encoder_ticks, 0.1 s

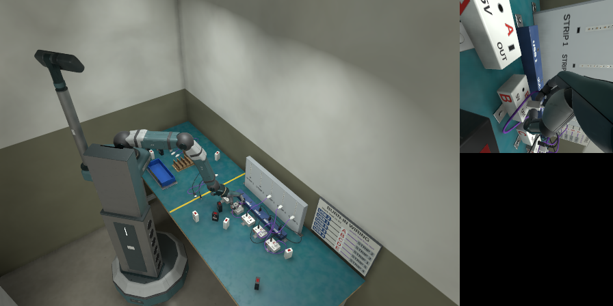R joints 84 79 83 -36 -56, 110 -656 41, -45 -50 -74, 73 -68 1, 10, tips 17 28 106, 18 63 108, 6 43 74. Torso joints 819. Base. Camera -1210 -834 1617, 75 14 -65, 20 -98 1
3004,2948,2988,1641,1414,10,17,28,106,18,63,108,6,43,74,819,0,0,2048

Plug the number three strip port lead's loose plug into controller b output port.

3004,2948,2987,1642,1415,7,17,31,106,18,63,107,6,43,75,819,0,0,2048
